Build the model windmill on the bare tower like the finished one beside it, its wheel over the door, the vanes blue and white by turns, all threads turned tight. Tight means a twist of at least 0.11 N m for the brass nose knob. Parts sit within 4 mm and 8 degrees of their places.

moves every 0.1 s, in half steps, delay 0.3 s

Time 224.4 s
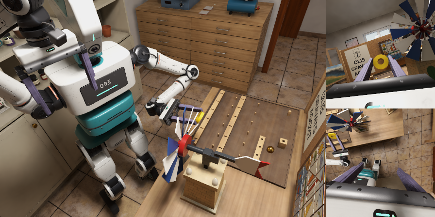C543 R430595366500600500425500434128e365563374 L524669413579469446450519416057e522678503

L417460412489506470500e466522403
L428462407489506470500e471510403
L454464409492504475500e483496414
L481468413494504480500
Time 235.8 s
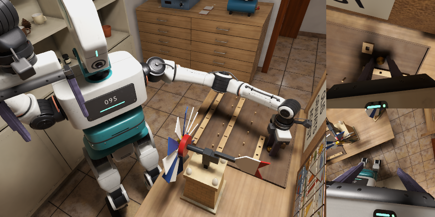C543 R429595342500600500414500449128e366563362 L610718401500600500486500401046e556655454

L500500500500500500461
hold
L500490500
L500476500
L500458500
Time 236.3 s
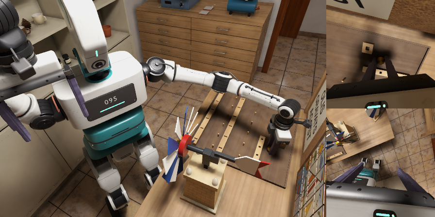C543 R429595342500600500414500449128e366563362 L610718401500600500486500401030e556655454

L500444500
L500444500
L499454498
L500472500
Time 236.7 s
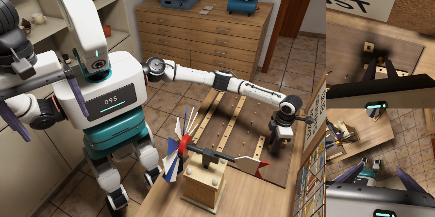C543 R429595342500600500414500449128e366563362 L610712401500600500486500401030e556653454

L500488500
hold
hold
B499500500
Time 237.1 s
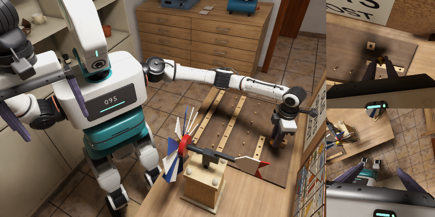C543 R429595342500600500414500449128e366563362 L610703401500600500486500401030e557650453

B494500500
B485500500
B474500500
B463500500
B454500500
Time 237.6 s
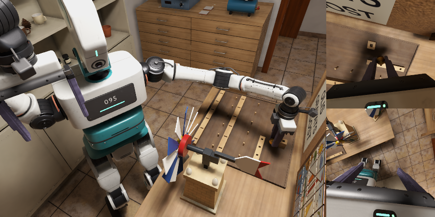C543 R428595343500600500414500449128e365563363 L609703402500600500486500401030e557650454

B447500500
B441500500
B438500500
B436500500
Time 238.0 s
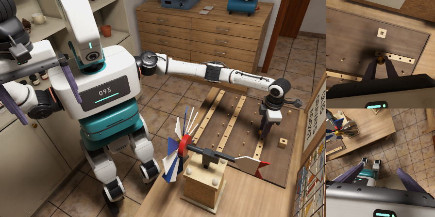C543 R419595358500600500414500449128e357563376 L600703417500600500486500401030e549650467

B436500499
B437500499
B441500500
B447500500
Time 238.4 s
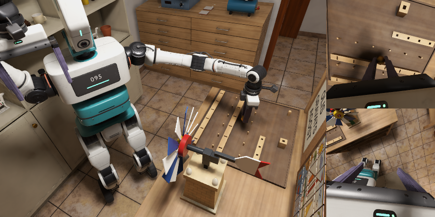C543 R404595383500600500414500449128e343563399 L585703442500600500486500401030e535650491

B454500500
B462500500
B471500500
B482500500
